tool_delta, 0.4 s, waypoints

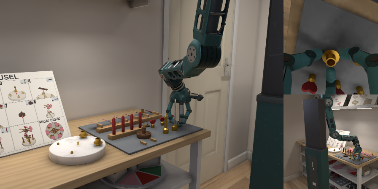R 172 329 1087, 0 100 0, -86 0 -51, 34, tips 0 -25 152, 22 13 152, -22 13 152. Base. Camera 1162, 0 18 98, 100 0 0

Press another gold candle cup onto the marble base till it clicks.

R500500500500500500491t500505500i497498500m504498500 B500500500
